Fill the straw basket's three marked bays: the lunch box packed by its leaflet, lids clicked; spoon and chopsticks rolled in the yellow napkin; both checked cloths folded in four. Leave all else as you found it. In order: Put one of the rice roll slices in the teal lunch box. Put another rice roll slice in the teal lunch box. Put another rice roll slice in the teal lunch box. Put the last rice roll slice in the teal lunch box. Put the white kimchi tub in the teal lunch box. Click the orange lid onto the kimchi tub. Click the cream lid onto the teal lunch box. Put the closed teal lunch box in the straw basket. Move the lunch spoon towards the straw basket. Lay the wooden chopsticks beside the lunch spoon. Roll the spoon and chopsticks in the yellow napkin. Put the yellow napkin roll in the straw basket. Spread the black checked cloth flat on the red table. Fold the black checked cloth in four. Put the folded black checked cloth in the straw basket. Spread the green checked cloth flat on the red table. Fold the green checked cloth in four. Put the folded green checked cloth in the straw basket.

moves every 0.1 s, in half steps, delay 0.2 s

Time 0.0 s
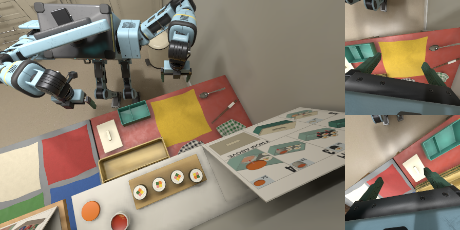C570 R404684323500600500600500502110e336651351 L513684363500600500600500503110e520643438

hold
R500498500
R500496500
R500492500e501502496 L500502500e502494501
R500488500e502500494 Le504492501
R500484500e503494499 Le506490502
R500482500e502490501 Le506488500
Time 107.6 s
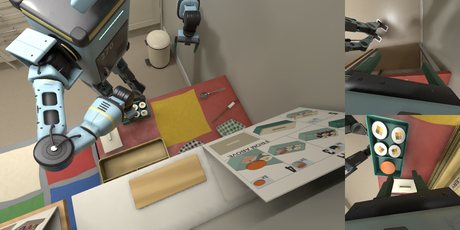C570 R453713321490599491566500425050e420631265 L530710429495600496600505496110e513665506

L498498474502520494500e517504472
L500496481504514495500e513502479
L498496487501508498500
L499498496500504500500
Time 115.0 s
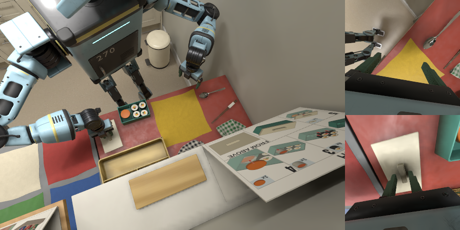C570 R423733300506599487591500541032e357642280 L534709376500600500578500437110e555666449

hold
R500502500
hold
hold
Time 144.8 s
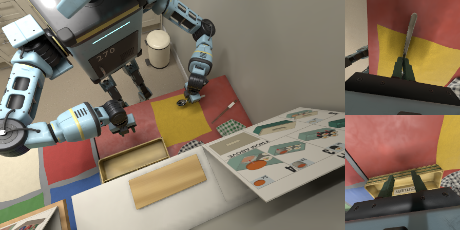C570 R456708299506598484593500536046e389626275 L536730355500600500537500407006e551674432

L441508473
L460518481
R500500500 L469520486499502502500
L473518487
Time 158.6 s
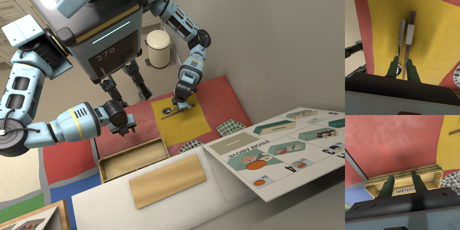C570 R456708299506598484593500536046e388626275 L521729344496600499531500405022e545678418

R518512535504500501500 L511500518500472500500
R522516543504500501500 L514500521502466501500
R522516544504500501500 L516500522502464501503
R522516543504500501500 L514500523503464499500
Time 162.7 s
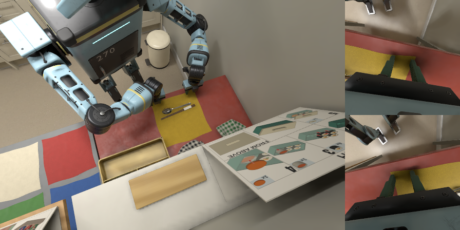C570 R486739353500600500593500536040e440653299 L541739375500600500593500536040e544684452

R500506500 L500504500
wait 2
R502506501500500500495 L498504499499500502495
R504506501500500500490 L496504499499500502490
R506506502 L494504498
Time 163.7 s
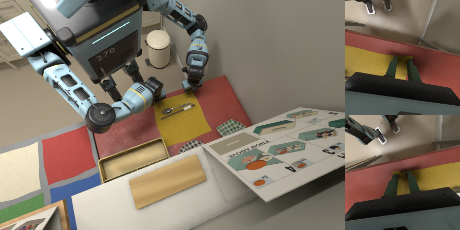C570 R487739353500600500593500536026e441653300 L540739374501600500593499536026e544684451

R503504503500500500495 L494504498500500500495
R506504502 L494504498500500500500
R506504502502500501495 L494502498499500502495
R506504502 L494502498
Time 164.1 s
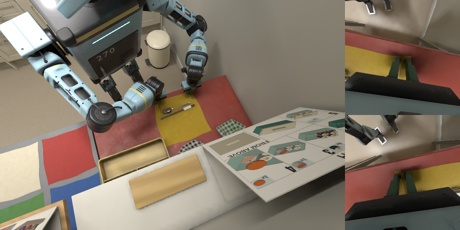C570 R488739353500600499593500536017e441653301 L539739374501600500593499536017e544685451

R504504501500500500497 L495502496500500500497
R503504503 L495502496
R505504504500500500497 L494502498500500500497
L494502498
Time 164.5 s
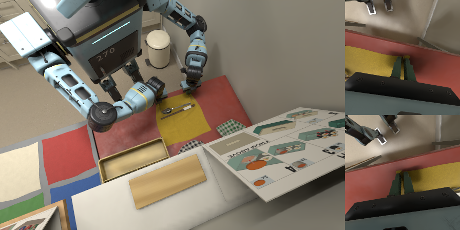C570 R489739354500600500593500536009e442654301 L538739373500600500593500536009e543685450

R504504501 L496502499
R504504501
L498502499
hold
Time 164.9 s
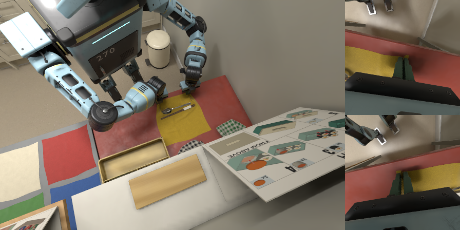C570 R490739354500600500593500536008e442654302 L537739373501600500593499536003e543686450

L500502500499500502495
hold
hold
hold
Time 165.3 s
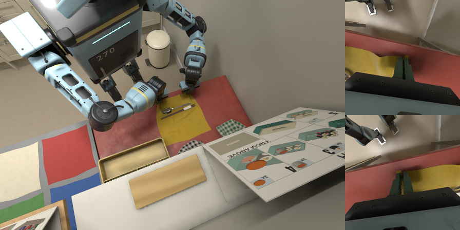C570 R491739354500600500593500536008e443654302 L536739373500600500593500536002e543686450

hold
hold
hold
hold
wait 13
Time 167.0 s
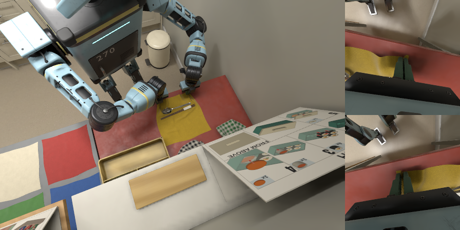C570 R491739354500600500593500536008e443654302 L536739373500600500593500536002e543686450

hold
hold
hold
hold
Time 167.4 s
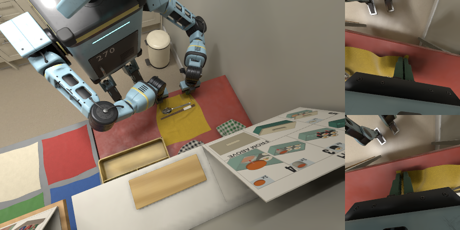C570 R491739354500600500593500536008e443654302 L536739373500600500593500536002e543686450

hold
hold
hold
hold
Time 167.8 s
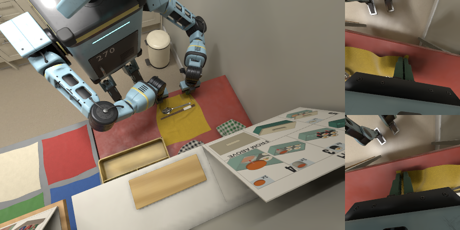C570 R491739354500600500593500536008e443654302 L536739373500600500593500536002e543686450

hold
hold
hold
hold
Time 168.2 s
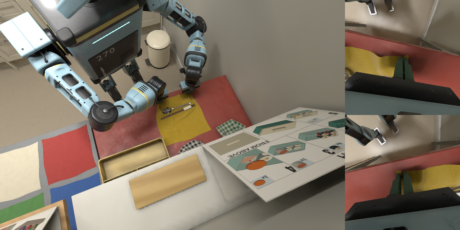C570 R491739354500600500593500536008e443654302 L536739373500600500593500536002e543686450

hold
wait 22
R501496498 L503494497
R499488496 L504486495
R499480496 L504480495
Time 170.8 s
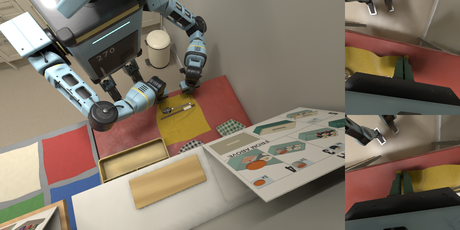C570 R491739354500600500593500536008e443654302 L536739373500600500593500536002e543686450

R499480496 L504478495
R502482488 L505480489
R505482483 L508482481
R506482479 L511484478
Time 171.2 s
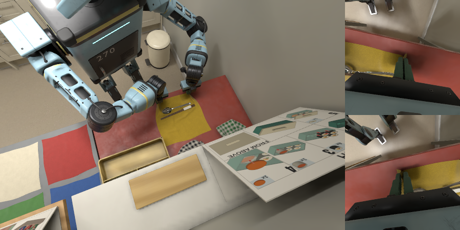C570 R490735353500600500593500536008e442651301 L537735372500600500593500536002e544685449

R506482479 L510484480
R506482479 L508482480
R506484481 L508484481
R504492489 L505490489
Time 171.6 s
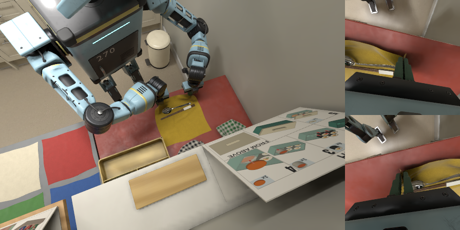C570 R492731349500600500593500536008e440649299 L539731368500600500593500536002e545684444

hold
L500500500
R499500502
hold
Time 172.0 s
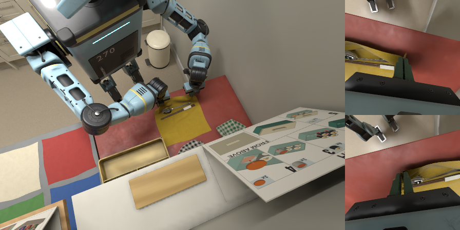C570 R492729346500600500593500536008e440647297 L540729365500600500593500536002e545683442

hold
R503498490506500502500 L505498489506500502500
R504496480511500504500 L512496481513500504500
R506496475515500507500 L513494477515500505500
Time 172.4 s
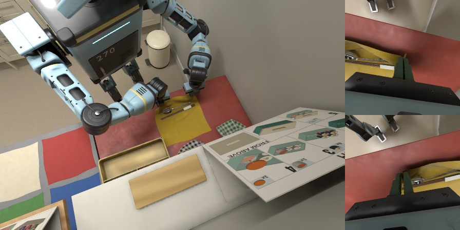C570 R492729346499600501593500536008e440647297 L541729365499600500593500536002e545684442

R505496476515500507500 L511496476515500505500e506482454
R505494478513500504500 L513496479513500504500e512472454
R505494478513500504500 L513494479513500504500e512470455
R506500479515500507500 L511500478515500507500e506476454
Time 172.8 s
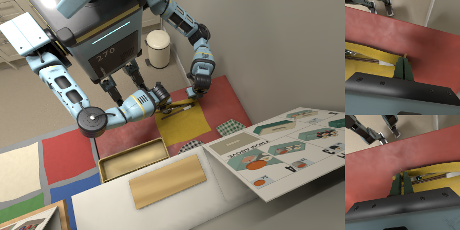C570 R494728341495599511593500536008e436648295 L543728360496599512593500536002e546681431

R509502478515500507500 L510504476513500506500e500480452
R508506480513500506500 L508508480513500504500e498482453
R508504480513500504500 L508506480513500504500e496482453
R508506480513500504500 L508504480513500504500e492482451
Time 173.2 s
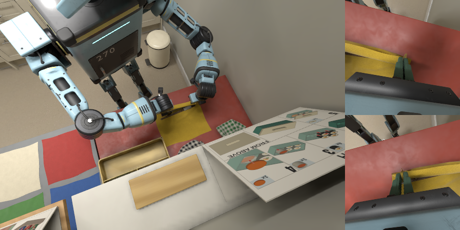C570 R495728336491597522593500536008e434650293 L546728355491597522593500536002e547676421

R506506479513500504500 L508504480513500504500e490482451
R508508481511500504500 L508508481511500504500
R505514483507500504500 L507512483508500502500
R507514485507500504500 L507514485506502502500
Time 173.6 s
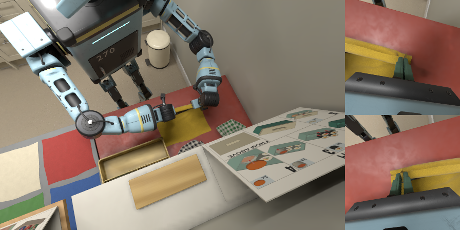C570 R497729332488594532593500536008e433654294 L547729350488594532593500537002e546672410

R507512485508500502500 L507512485506502502500
R507512485506500502500 L507514483508500502500
R505512485506500502500 L507512485506500502500
R503508490 L503508490504500501500
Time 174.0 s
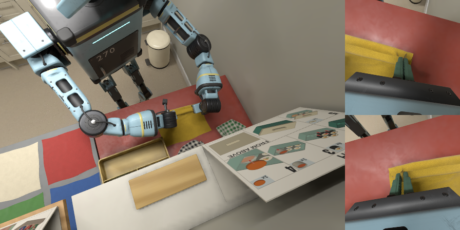C570 R498732328486592537593500536008e434657295 L549732347486592537593500536002e542671402

hold
hold
hold
hold
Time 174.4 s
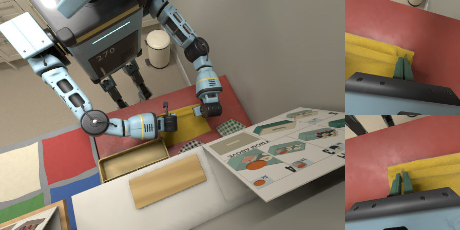C570 R499733327485591539593500536008e434659297 L549733345485591540593500536002e539670397

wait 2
R501504498 L502504501
R501508496500500500518 L503508499500500500524
L501508496
R500502500 L501502498
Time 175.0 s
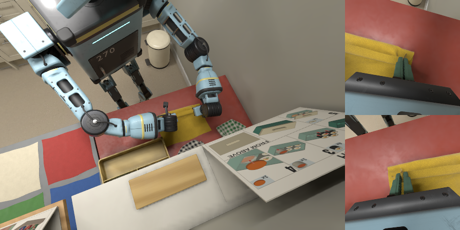C570 R499733327485591539593500536008e434659297 L550733345485591540593500536002e539670397

hold
hold
hold
R503494490 L503494490
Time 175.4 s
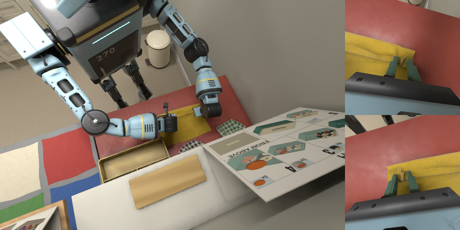C570 R499734326485591539593500536026e435659297 L550734345485591540593500536026e538670396

R505488483500500500504 L507486483500500500504
R506484479 L508484480
R508484480 L508486480498500499506
R511482476490500497500 L510482476489500496500
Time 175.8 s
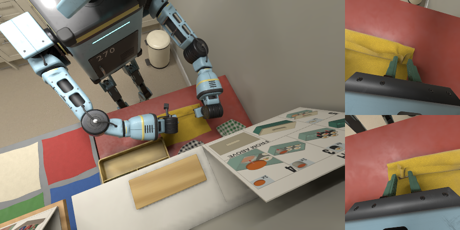C570 R500732324485591539593500536030e435658297 L551732343485591540593500536026e537668394

R511480472479500494504 L510478476481500492508
R511478472476500490500 L511476476478500491500
R511478472476500490500 L510478474476500490500
R509478469476500490500 L508478473476500490500
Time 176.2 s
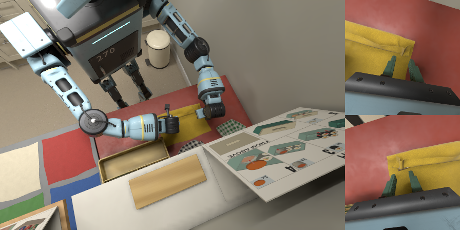C570 R502728318488595530593500536034e435654296 L553728337488594531593500536034e538666394

R511478472478500491500 L508478475477500493500
R507486483487500494500 L507486485485500495500
R504496495496500499503
hold
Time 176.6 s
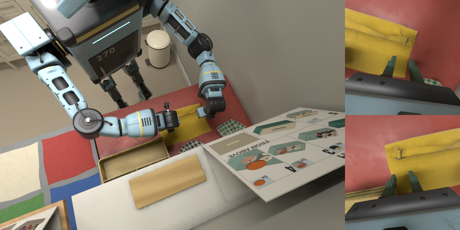C570 R504723312495599514593500536034e434648293 L555723332495599514593500536034e543666400

hold
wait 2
R499502502 L499500502
R500502506500498500500e504492501 L500500508500498500500 B502501496
R502500513500496500500 L499500518500496500500 B504503492
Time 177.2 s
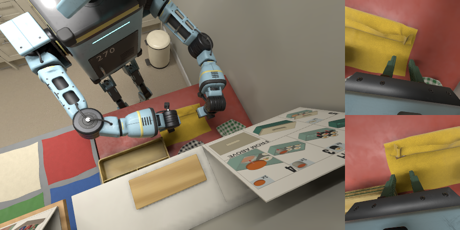C570 R504723312495599513593500536037e434647293 L555723332495599513593500536034e543666400

R504498516500494500500 L501500525500494500500 B505504488
R504500520500494500500 L501502532502494501500 B507505485
R503500524500494500500 L497502537501494503500 B508506482
R503500524500492500500 L498500539499492502500e520504544 B509506480
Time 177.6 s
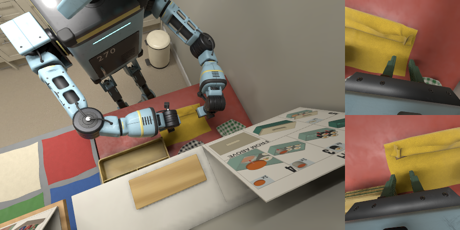C570 R504723313495599513593500537037e435646293 L555723332495599513593500536034e547668402

R504502526500492500500 L500500542500490500500 B509506479
R504500526500492500500 L498500541500492500500 B509507480
R502500526500492500500 L496502539500494500500 B509506481
R503498524500494500500 L500500535500494500500 B508505483
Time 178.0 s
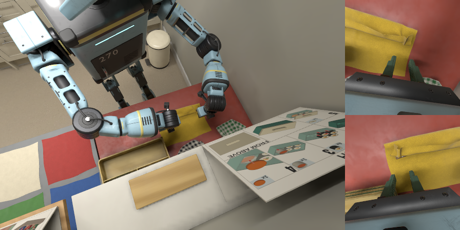C570 R504723312495599513593500536037e434646293 L555723332495599513593500536034e555669402

R503500518500494500500 L498500527502494501500 B506505486
R500500513 L498500520 B505504489
R501500511500498500500 L500500515500498500500 B503502493
L500500506
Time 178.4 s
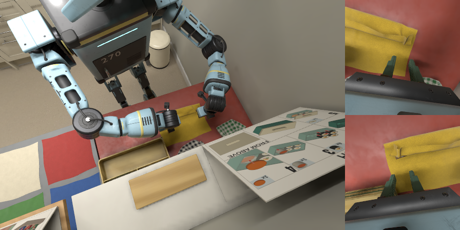C570 R504723312495599513593500536037e434646293 L555723332495599513593500536034e562670402

hold
hold
hold
hold
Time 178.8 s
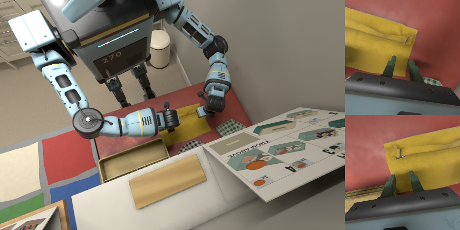C570 R504723312495599513593500536037e434646293 L555723332495599513593500536034e563671402

hold
hold
R511512470492500498500 L511512470492500498500
R523524438485500495500 L523524438485500495500
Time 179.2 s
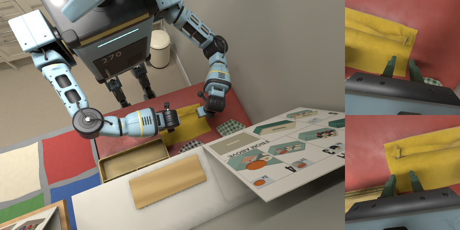C570 R504723312495599513593500536037e434646293 L555723332495599513593500536034e563671402

R527530427483500493500 L527528425483500493500
R526528430485500493500 L528526429483500493500
R518522449490500497500 L520520450
R512514468 L512514468
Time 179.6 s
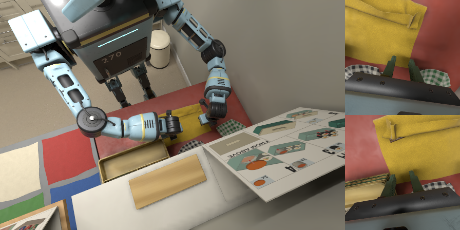C570 R509728300499600503593500536037e436648294 L560728319499600503593500536034e560671396

R507512477 L510514476
R506512481499500497500 L508514480498500499500
R504508489
hold
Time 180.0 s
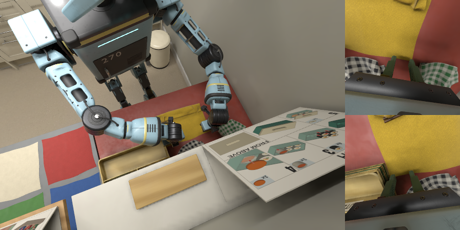C570 R511731293499600500593500536037e439651297 L562731313500600501593500536034e556671389

L500500500
hold
hold
Le494510500
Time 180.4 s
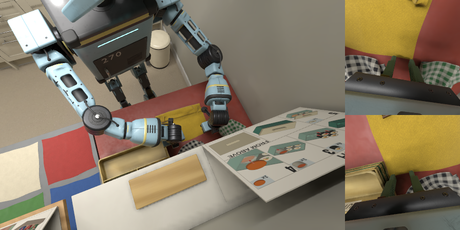C570 R511732291500600500593500536037e439651297 L563732311500600500593500536034e555671388

L500500500e485522500
L501500498e480528498
Le478530497
Le478528497
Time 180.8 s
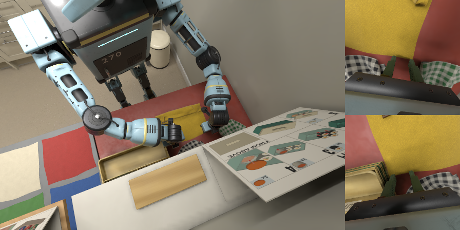C570 R511732291500600500593500536037e439651297 L563732311499600500593500536034e554674388

Le476526497
L502498501499498497500e472524496
Le472524496
hold
